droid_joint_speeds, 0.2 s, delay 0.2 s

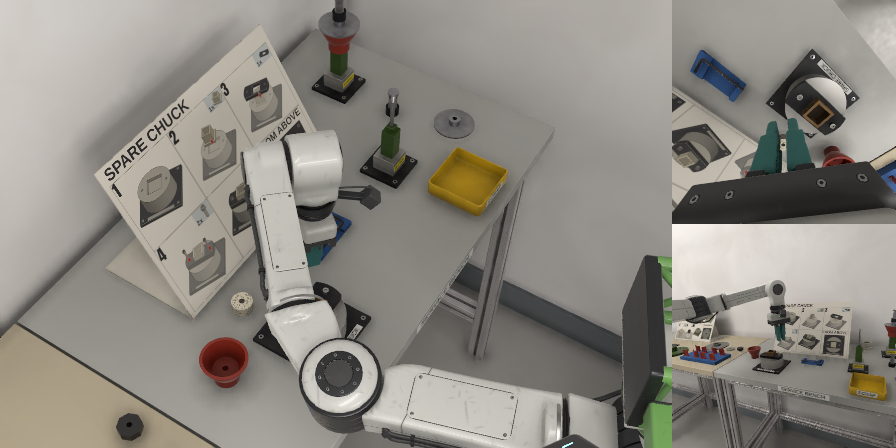R joints -1 85 77 71 -79 -98 -97, 807 -347 136, 6 -3 -100, -47 88 -5, 13. Torso joints 347. Base. Camera 614 553 1320, 11 -63 -77, -99 -17 0

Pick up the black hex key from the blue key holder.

[0.29, 0.00, 0.12, 0.23, 0.59, 0.39, -1.58, 0.86, -0.010, 0.000, 0.000, 0.00]
